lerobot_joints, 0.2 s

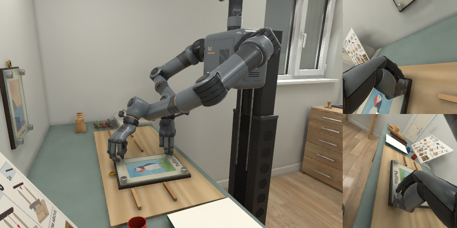R joints 45 47 -91 119 17 -40 46, 384 44 43, 1 3 -100, 48 88 3, 18, tips 17 29 124, 25 64 125, 6 62 125, -13 40 67. L joints 57 22 -85 79 26 -86 118, 602 26 43, 2 2 -100, -80 -60 -3, 19, tips 17 -28 123, 25 -64 124, 6 -62 125, -13 -40 66. Torso joints 729. Base. Camera 735 886 425, -38 -89 -23, -92 39 0
{"right_j1.pos": 45.1, "right_j2.pos": 46.7, "right_j3.pos": -91.0, "right_j4.pos": 119.1, "right_j5.pos": 16.6, "right_j6.pos": -40.1, "right_j7.pos": 45.8, "right_grip.pos": 19, "right_thumb_x.pos": 16.7, "right_thumb_y.pos": 28.5, "right_thumb_z.pos": 123.9, "right_index_x.pos": 25.0, "right_index_y.pos": 63.6, "right_index_z.pos": 124.7, "right_middle_x.pos": 5.6, "right_middle_y.pos": 62.0, "right_middle_z.pos": 125.1, "right_ring_x.pos": -13.1, "right_ring_y.pos": 40.5, "right_ring_z.pos": 66.8, "left_j1.pos": 57.2, "left_j2.pos": 22.2, "left_j3.pos": -84.5, "left_j4.pos": 79.2, "left_j5.pos": 26.4, "left_j6.pos": -86.0, "left_j7.pos": 117.6, "left_grip.pos": 19, "left_thumb_x.pos": 16.7, "left_thumb_y.pos": -28.0, "left_thumb_z.pos": 123.4, "left_index_x.pos": 25.1, "left_index_y.pos": -64.0, "left_index_z.pos": 124.5, "left_middle_x.pos": 5.6, "left_middle_y.pos": -62.1, "left_middle_z.pos": 125.3, "left_ring_x.pos": -13.1, "left_ring_y.pos": -40.3, "left_ring_z.pos": 66.3, "t1.pos": 729.0, "forward.pos": 0.0, "left.pos": 0.0, "turn_left.pos": 0.0}

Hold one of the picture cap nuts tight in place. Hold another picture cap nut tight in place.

{"right_j1.pos": 45.1, "right_j2.pos": 46.8, "right_j3.pos": -91.0, "right_j4.pos": 119.2, "right_j5.pos": 16.5, "right_j6.pos": -40.1, "right_j7.pos": 45.8, "right_grip.pos": 14, "right_thumb_x.pos": 17.3, "right_thumb_y.pos": 34.1, "right_thumb_z.pos": 121.8, "right_index_x.pos": 25.1, "right_index_y.pos": 59.5, "right_index_z.pos": 124.5, "right_middle_x.pos": 5.6, "right_middle_y.pos": 59.0, "right_middle_z.pos": 123.6, "right_ring_x.pos": -13.2, "right_ring_y.pos": 40.2, "right_ring_z.pos": 66.4, "left_j1.pos": 57.3, "left_j2.pos": 22.2, "left_j3.pos": -84.5, "left_j4.pos": 79.2, "left_j5.pos": 26.4, "left_j6.pos": -86.1, "left_j7.pos": 117.6, "left_grip.pos": 15, "left_thumb_x.pos": 16.7, "left_thumb_y.pos": -29.3, "left_thumb_z.pos": 123.4, "left_index_x.pos": 25.1, "left_index_y.pos": -62.1, "left_index_z.pos": 125.0, "left_middle_x.pos": 5.6, "left_middle_y.pos": -61.1, "left_middle_z.pos": 124.3, "left_ring_x.pos": -13.3, "left_ring_y.pos": -40.1, "left_ring_z.pos": 66.2, "t1.pos": 728.9, "forward.pos": 0.0, "left.pos": 0.0, "turn_left.pos": 0.0}
